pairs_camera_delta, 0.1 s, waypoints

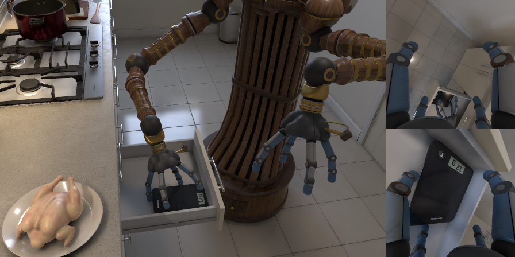R -76 253 1406, 30 94 18, -20 24 -95, 195, tips 0 -108 179, 110 0 179, 0 110 179, -107 0 180. L 286 122 1000, -16 95 26, 3 27 -96, 195, tips 0 110 179, 110 0 179, 0 -110 179, -110 0 179. Camera 1760, 3 -78 -63

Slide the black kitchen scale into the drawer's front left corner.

R: position x=+10 y=-62 z=-18 rotation rx=+0.0 ry=+0.1 rz=+0.0 grip=-1 thumb thumb_x=+0 thumb_y=-1 thumb_z=-1 index index_x=+0 index_y=+0 index_z=+0 middle middle_x=+0 middle_y=+0 middle_z=+0 ring ring_x=-2 ring_y=+0 ring_z=-1 | L: position x=+1 y=+0 z=+0 rotation rx=+0.1 ry=+0.0 rz=-0.3 middle middle_x=+0 middle_y=+0 middle_z=+0
